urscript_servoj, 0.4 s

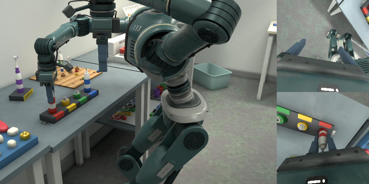R joints 90 5 -95 79 -89 86 -107, 458 48 890, 0 0 -100, -3 100 0, 26. L joints 31 122 5 126 136 -102 33, 233 345 1138, 0 0 -100, 0 -100 0, 110. Torso joints 345. Base. Camera 199 1117 1381, -7 -91 -40, -100 8 1
servoj([1.5768, 0.0809, -1.6502, 1.3872, -1.5526, 1.4978, -1.8622]) # right
rq_move(195) # right
servoj([0.5459, 2.1252, 0.0796, 2.1974, 2.3698, -1.7741, 0.5749]) # left
rq_move(0) # left
set_torso([0.345])
set_base([0.000, 0.000, 0.0000])

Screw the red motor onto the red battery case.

servoj([1.5745, 0.0817, -1.6532, 1.3897, -1.5560, 1.4926, -0.9338]) # right
rq_move(205) # right
servoj([0.5438, 2.1256, 0.0803, 2.1962, 2.3696, -1.7739, 0.5742]) # left
